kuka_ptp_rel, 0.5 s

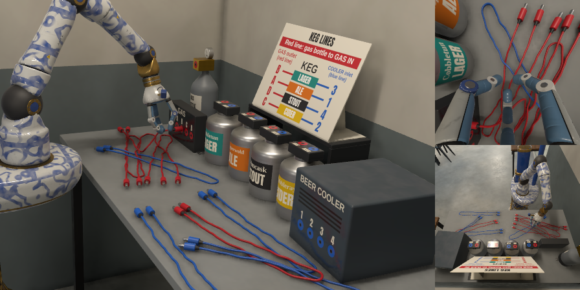R joints -27 26 -11 106 -22 46 -115, 525 63 886, 17 -31 -94, -82 49 -31, 23, tips 0 -19 147, 17 9 146, -17 10 147. Torso joints 466. Base. Camera -203 -1610 1478, 46 82 -33, 88 -47 6

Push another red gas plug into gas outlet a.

PTP_REL {A1 4.10, A2 1.94, A3 -10.95, A4 0.51, A5 7.54, A6 7.13, A7 18.01}
GRIP(22.6)
